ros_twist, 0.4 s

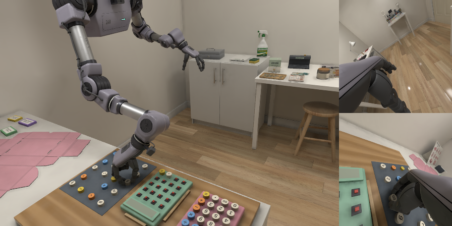R 365 -480 37, 0 0 -100, -86 -51 0, 16, tips 15 31 125, 22 63 126, 5 62 125, -11 40 66, -27 38 60. L 326 366 202, 0 0 -100, -100 0 0, 96, tips 15 12 123, 26 -105 124, 5 -106 125, -16 -106 122, -40 -102 103. Base. Camera 800 -1012 588, -39 82 -42, 91 40 -8

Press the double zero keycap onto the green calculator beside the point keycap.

right_twist: {linear: {x: 0.000, y: -0.001, z: 0.023}, angular: {x: -0.02, y: -0.01, z: 0.11}}
right_gripper: {position: 0.000}
right_thumb: {thumb_x: 0.002, thumb_y: 0.025, thumb_z: -0.009}
right_index: {index_x: 0.000, index_y: -0.004, index_z: -0.004}
right_middle: {middle_x: 0.000, middle_y: -0.004, middle_z: -0.003}
right_ring: {ring_x: 0.000, ring_y: 0.000, ring_z: -0.008}
right_little: {little_x: 0.000, little_y: 0.000, little_z: -0.006}
left_twist: {linear: {x: 0.000, y: 0.000, z: 0.000}, angular: {x: 0.00, y: 0.00, z: 0.00}}
left_gripper: {position: 0.096}
left_thumb: {thumb_x: 0.000, thumb_y: 0.000, thumb_z: 0.000}
left_index: {index_x: 0.000, index_y: 0.000, index_z: 0.000}
left_middle: {middle_x: 0.000, middle_y: 0.000, middle_z: 0.000}
left_ring: {ring_x: 0.000, ring_y: 0.000, ring_z: 0.000}
left_little: {little_x: 0.000, little_y: 0.000, little_z: 0.000}
cmd_vel: {linear: {x: 0.000, y: 0.000}, angular: {z: 0.000}}
